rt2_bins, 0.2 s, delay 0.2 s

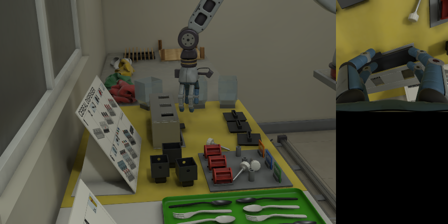R 804 -93 136, 1 -1 -100, 31 95 0, 73, tips 18 -45 146, 18 45 146, -18 45 146, -18 -45 146. Base. Camera 973 1463 649, -5 -94 -33, -100 7 -4

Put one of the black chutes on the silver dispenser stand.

0 142 166 130 128 127 77 106 128 128 128 128 128 128 128 128 128 128 128 128 128 128 128
